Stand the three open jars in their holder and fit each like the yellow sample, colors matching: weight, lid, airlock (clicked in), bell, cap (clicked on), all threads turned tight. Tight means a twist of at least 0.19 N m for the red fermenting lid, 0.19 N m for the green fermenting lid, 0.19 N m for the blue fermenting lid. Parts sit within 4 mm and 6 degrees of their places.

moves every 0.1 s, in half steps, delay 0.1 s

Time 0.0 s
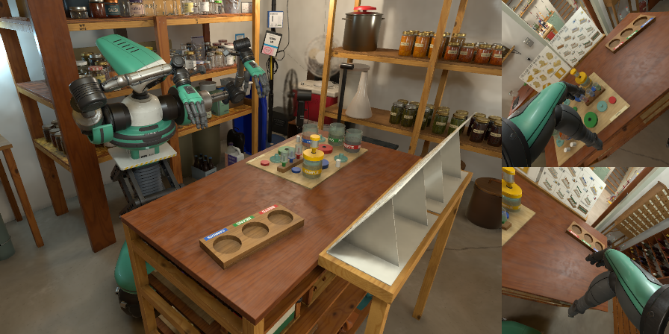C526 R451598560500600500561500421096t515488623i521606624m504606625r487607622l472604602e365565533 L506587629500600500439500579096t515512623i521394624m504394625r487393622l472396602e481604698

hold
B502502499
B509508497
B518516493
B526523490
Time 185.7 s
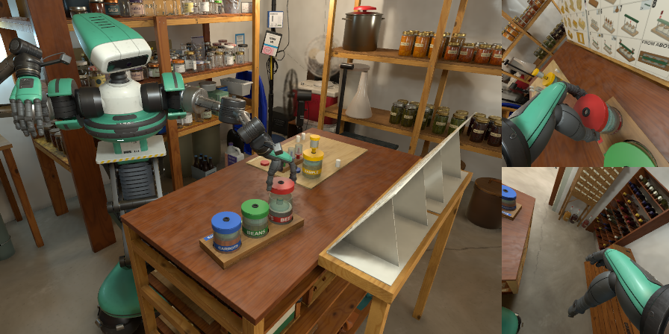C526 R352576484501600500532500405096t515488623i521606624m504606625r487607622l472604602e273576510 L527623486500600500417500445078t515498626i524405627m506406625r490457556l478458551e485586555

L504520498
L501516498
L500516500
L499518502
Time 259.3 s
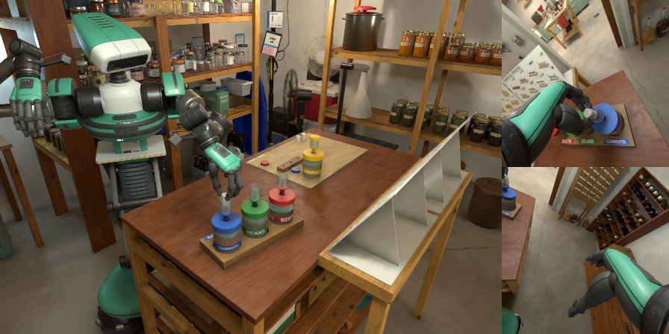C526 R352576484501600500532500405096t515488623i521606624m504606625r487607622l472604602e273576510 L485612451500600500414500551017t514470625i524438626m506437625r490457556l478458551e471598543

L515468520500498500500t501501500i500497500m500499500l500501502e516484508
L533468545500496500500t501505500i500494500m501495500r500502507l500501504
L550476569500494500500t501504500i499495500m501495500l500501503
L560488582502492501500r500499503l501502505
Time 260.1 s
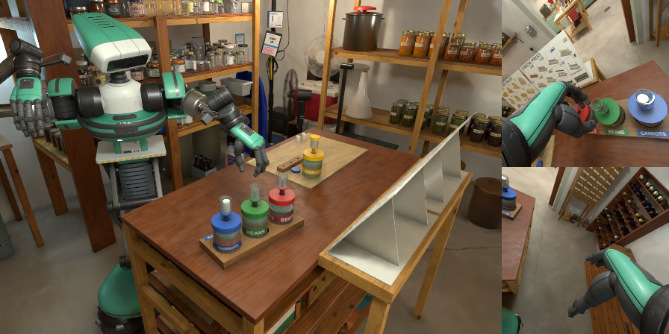C526 R352576484501600500532500405096t515488623i521606624m504606625r487607622l472604602e273576510 L502606475501600499410501545033t515477625i523429626m506429625r490459564l479461558e486601561

L558502591502492501500e539498586
L557502592502492501500
L554502593502490501500
L554504593500490500500
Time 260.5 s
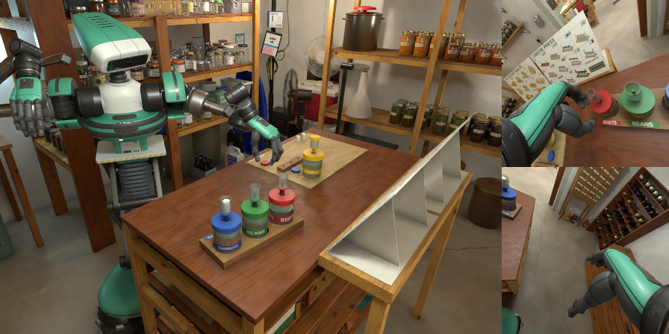C526 R352576484501600500532500405096t515488623i521606624m504606625r487607622l472604602e273576510 L516607497500600499408500538034t515477625i523429626m506429625r490459566l478461559e495601579

L552504591501492498500
L551502593503492500500
L550502594502492501500e505414620
L542502585502494501500e491362622
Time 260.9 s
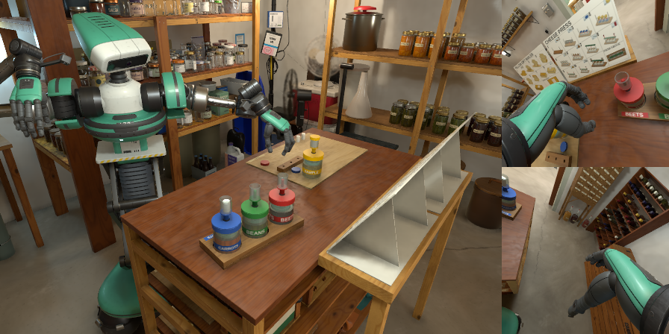C526 R352576484501600500532500405096t515488623i521606624m504606625r487607622l472604602e273576510 L526608515500600500405500532034t515477625i523429626m506429625r490459566l478461559e499596602

L533498573500494500500e472348598
L535498577500492500500e459378580
L543500589500492500500e451408573
L546502599502492501500
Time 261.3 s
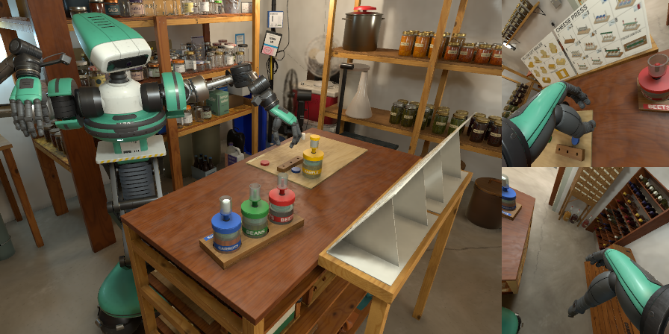C526 R351576484501600500532500405096t515488623i521606624m504606625r487607622l472604602e273576510 L534608533500600500404500528034t515477625i523429626m507429625r490459566l478461559e494567624

L545502601502490501500
L543502599500490500500
L541502598500492500500
L540502600501492498500
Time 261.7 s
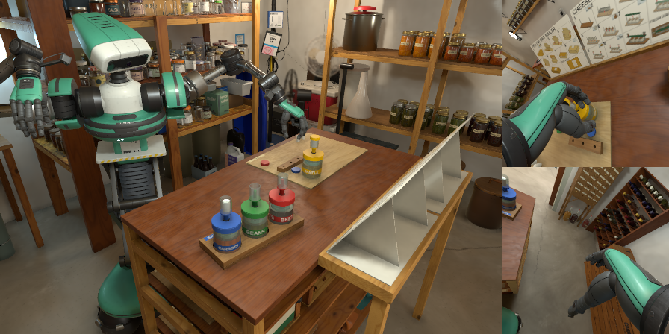C526 R352576484501600500532500405096t515488623i521606624m504606625r487607622l472604602e273576510 L545609558500600499402500520034t515477625i523429626m507429625r490459566l478461559e483556637

L539502598501492498500
L537506600500492500500
L536514599500492500500
L533524596501492498500
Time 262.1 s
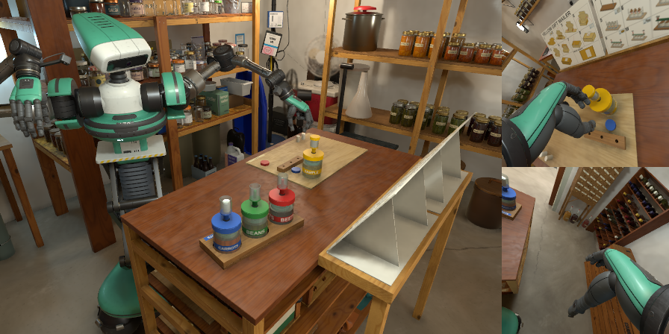C526 R352576484501600500532500405096t515488623i521606624m504606625r487607622l472604602e273576510 L553611580500600499401500515034t515477625i523429626m507429625r490459566l478461559e473553646

L531530598503492500500
L530532596502492501500
L530532596500490500500
L527534597501490498500
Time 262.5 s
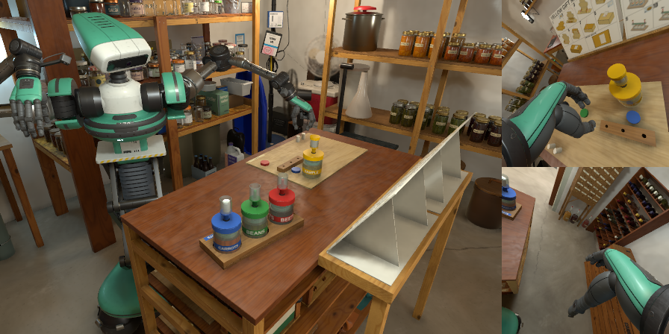C526 R352576484501600500532500405096t515488623i521606624m504606625r487607622l472604602e273576510 L560618601499600500400499508034t515477625i523429626m507429625r490459566l478461559e468554652

L526534598501492498500
L526532598500492500500
L525532600500492500500
L523532599501492498500
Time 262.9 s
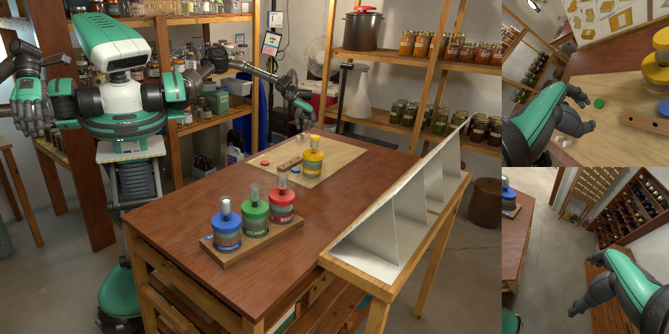C526 R352576484501600500532500405096t515488623i521606624m504606625r487607622l472604602e273576510 L565626623499600500400499502034t515477625i523429626m507429625r490459566l478461559e465557656

L521534597501492498500
L520534599501492498500e501522508
L519532600501492498500
L518532602501492498500
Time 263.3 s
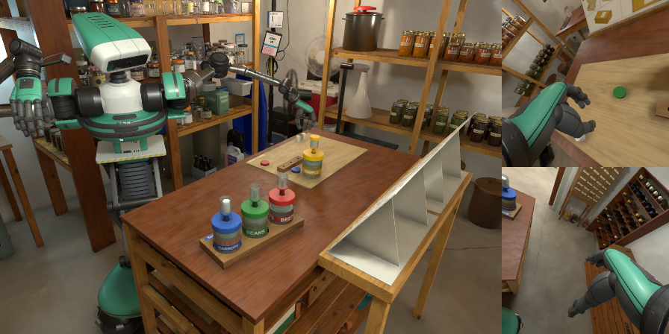C526 R352576484501600500532500405096t515488623i521606624m504606625r487607622l472604602e273576510 L570634644500600500400500496034t515477625i523429626m507429625r490459566l478461559e465563658

L516534601500492500500
L516534598500490500500
L514532597501492498500
L511530581501494498500
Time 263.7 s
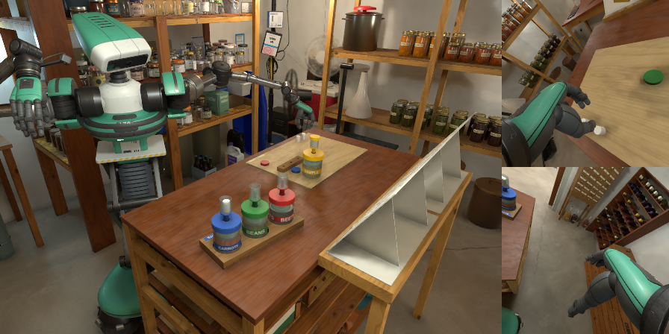C526 R352576484501600500532500405096t515488623i521606624m504606625r487607622l472604602e273576510 L573641666500600499400500490034t515477625i523429626m507429625r490459566l478461559e466572660

L506526556501494498500
L503520531
L501508514
hold
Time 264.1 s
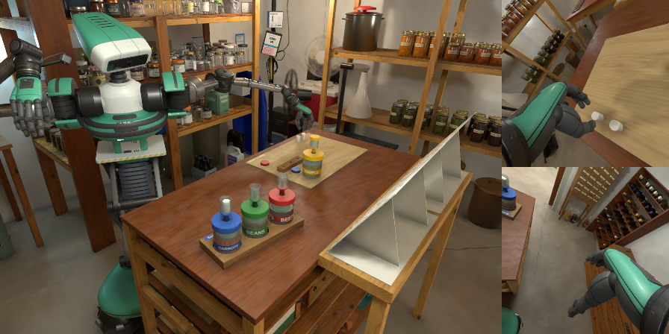C526 R352576484501600500532500405096t515488623i521606624m504606625r487607622l472604602e273576510 L574647677500600499401500487034t515477625i523429626m507429625r490459566l478461559e469580659

L500498500502500501500
hold
hold
L498512496
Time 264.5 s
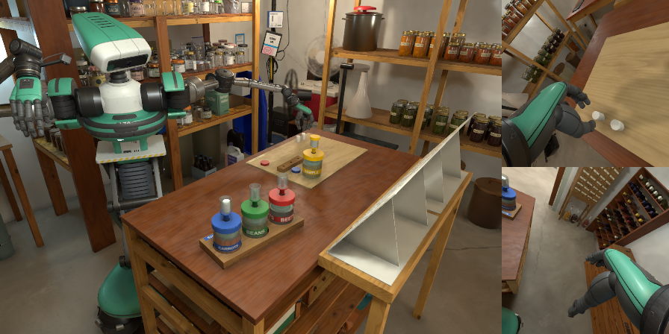C526 R352576484501600500532500405096t515488623i521606624m504606625r487607622l472604602e273576510 L574647677500600500401500487034t515477625i523429626m507429625r490459566l478461559e469581659

L497526495
L498530496
L500528497t500496500i500504500m500503500
L500522500t500494500i500507500m500505500
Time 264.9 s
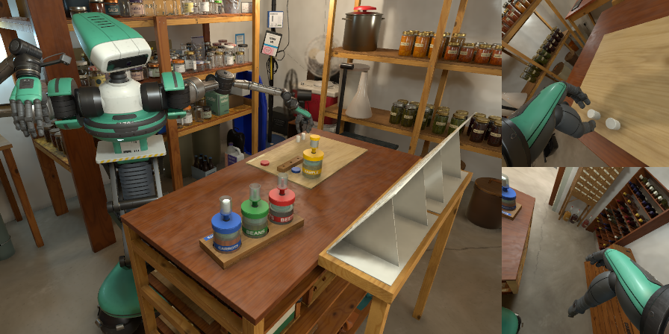C526 R352576484501600500532500405096t515488623i521606624m504606625r487607622l472604602e273576510 L574651676500600500401500487034t515477625i523429626m507429625r490459566l478461559e469582659

L500514500t500494500m500505500
L500506500t500494500i500507500m500505500
Lt500495500i500507500m500505500
Lt499495500i500507500m500505500
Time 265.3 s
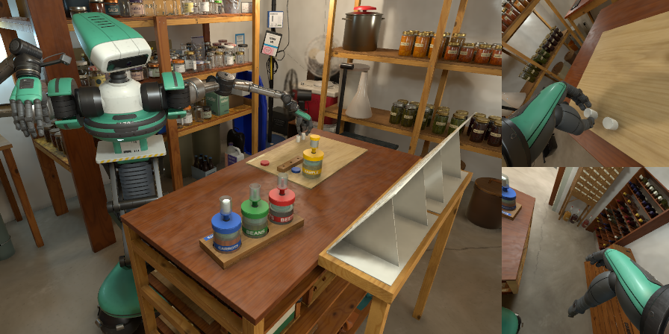C526 R352576484501600500532500405096t515488623i521606624m504606625r487607622l472604602e273576510 L574655676500600500401500487019t516470625i523437626m506435625r490459566l478461559e470584658

Lt499494500i500507500m500505500
Lt500498499i500503499m500501500
Lt501493497i500504498m500502498
Lt502488496i499505497m499504497r500500497l501500497
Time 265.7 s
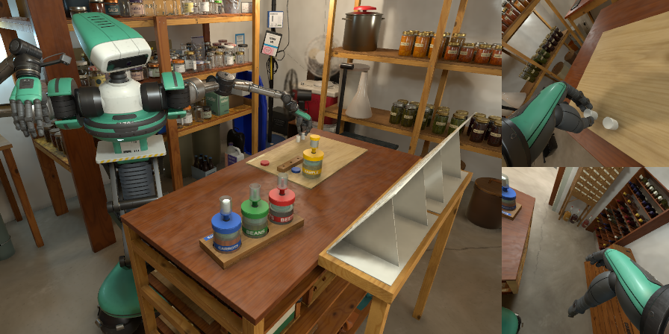C526 R352576484501600500532500405096t515488623i521606624m504606625r487607622l472604602e273576510 L574655676500600500401500487014t514469625i524441626m507438626r490459566l478461559e470584658

Lt502487496
Lt502489497i499506498r500500497
Lm500504499r500500497l501499498
Ll501499498
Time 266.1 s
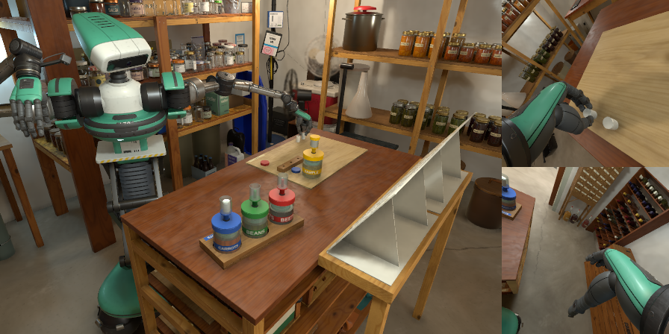C526 R352576484501600500532500405096t515488623i521606624m504606625r487607622l472604602e273576510 L574655676500600500401500487012t515467624i524441625m506438625r490460562l479461556e470584658

Lr500500497l500500498
L498496499i498506498r500500497l500500498
L499478494
L500458484r500499497l500499498
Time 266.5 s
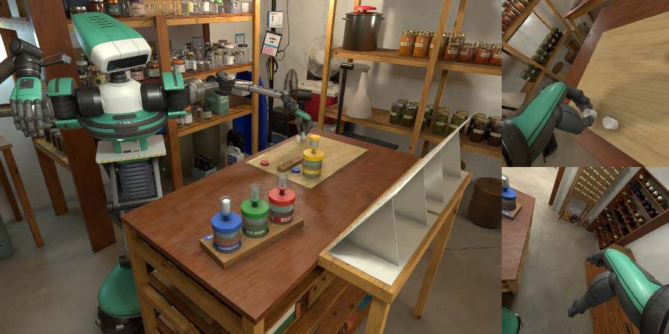C526 R352576484501600500532500405096t515488623i521606624m504606625r487607622l472604602e273576510 L574654676500600500401500487013t515467624i524441625m506438625r490460559l479460554e470584659

L499436466500502500500
L496424448500504500500
L492434424500506500500r500499499l500499499
L490452404499506502500e489442494
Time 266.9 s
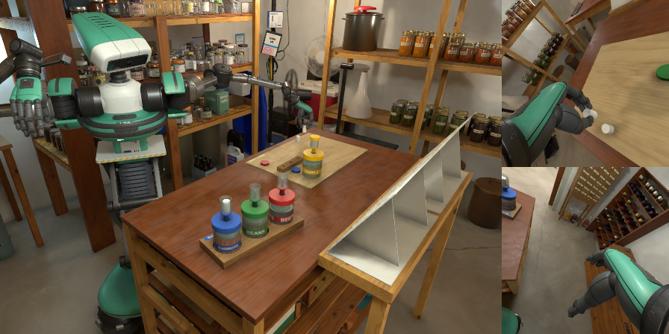C526 R352576484501600500532500405096t515488623i521606624m504606625r487607622l472604602e273576510 L573640667500600501401500489013t515467624i524441626m506438625r490459557l478459552e467575660

L492460396499506502500e497446487
L489462396499508502500r499499499e499452486
L488462397497508500500e499458486
L485462398498508499500e501464486
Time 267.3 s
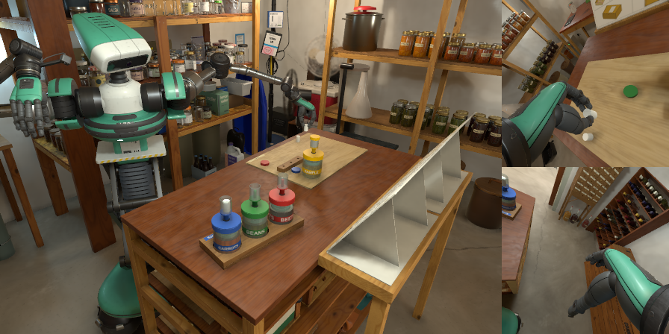C526 R352576484501600500532500405096t515488623i521606624m504606625r487607622l472604602e273576510 L571631645500600500400500494013t515467624i524441626m506438625r490458556l478458551e466563658

L484462396500506500500
L482462398499506502500
L482462398499508502500
L481462400499508502500
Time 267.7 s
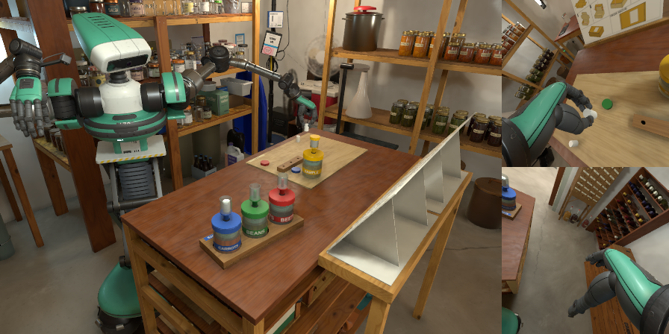C526 R351576484501600500532500405096t515488623i521606624m504606625r487607622l472604602e273576510 L568623626500600500400500498013t515467624i524441626m506438625r489457556l478458551e466555654

L479462398499506502500
L478462400500506500500
L475462400500508500500
L474462402499508502500
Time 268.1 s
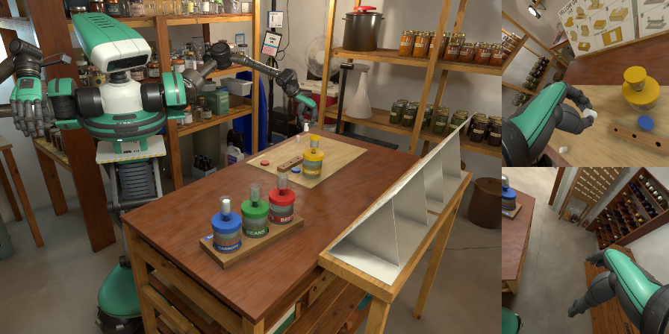C526 R352576484501600500532500405096t515488623i521606624m504606625r487607622l472604602e273576510 L564613601500600501400500504013t515467624i524441626m506438625r489457556l478458551e469551649

L473462400499508502500
L473464400500508500500
L471472399500506500500
L468482397499506502500
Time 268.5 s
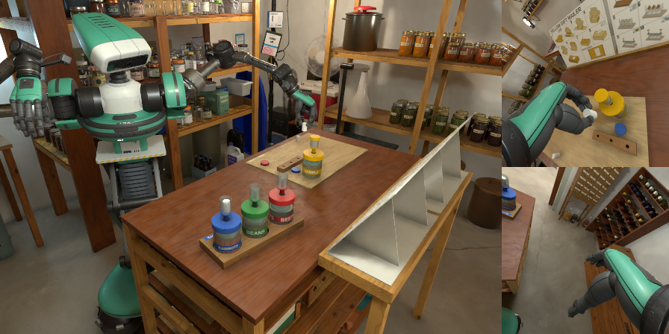C526 R352576484501600500532500405096t515488623i521606624m504606625r487607622l472604602e273576510 L559606581500600501400500509013t515467624i524441626m506438625r489457556l478458551e474549643

L465490397499508502500
L464496399500508500500
L464498399498508499500
L461498399497508500500
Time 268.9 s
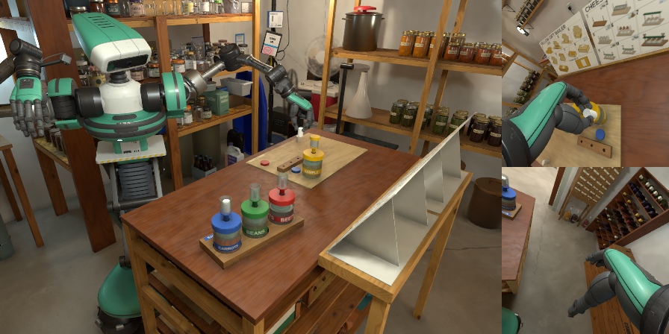C526 R352576484501600500532500405096t515488623i521606624m504606625r487607622l472604602e273576510 L550603556500600501401500515013t515467624i524441626m506438625r489457556l478458551e481550634

L459496398499508502500e539522442
L457496398500508500500
L455496399500508500500
L454494401498506499500e516492426
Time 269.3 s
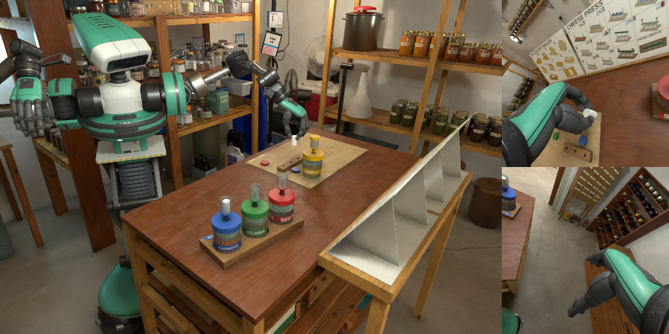C526 R352576484501600500532500405096t515488623i521606624m504606625r487607622l472604602e273576510 L543602536500600501402500520013t515467624i524441626m506438625r489457556l478458551e490555622

L454494401497506500500e499462419
L448496399499508502500e488452416
L445496399499510502500e481454412
L445496399497510500500
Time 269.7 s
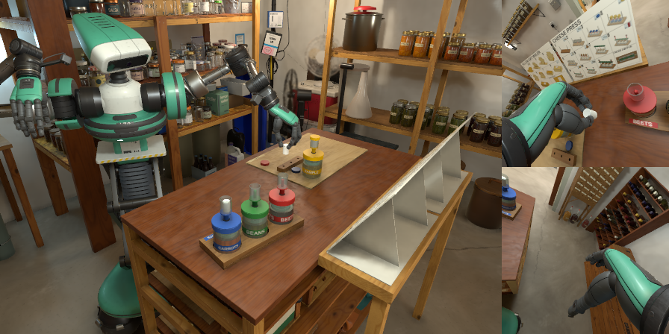C526 R352576484501600500532500405096t515488623i521606624m504606625r487607622l472604602e273576510 L532601512500600501403500525013t515467624i524441626m506438625r489457556l478458551e491549604

L446496402497508500500
L444494403497508500500
L442494404498508499500e474492415
L442496404498508499500e483514416
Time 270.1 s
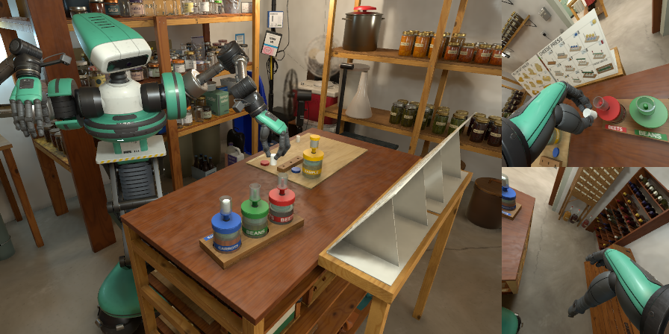C526 R352576484501600500532500405096t515488623i521606624m504606625r487607622l472604602e273576510 L520600491500600500405500531013t515467624i524441626m506438625r489457556l478458551e486543585

L442504409499508502500e489532422
L447512419499506502500e490540430
L461518440497504500500e493536448
L475522464498504499500
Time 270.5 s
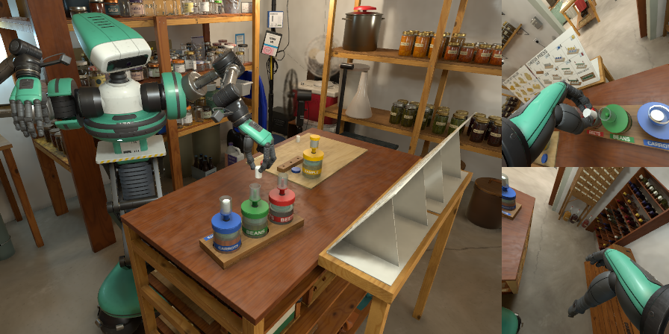C526 R351576484501600500532500405096t515488623i521606624m504606625r487607622l472604602e273576510 L509601473500600501406499535013t515467624i524441626m506438625r489457556l478458551e482548567

L489514486
hold
hold
L500500500
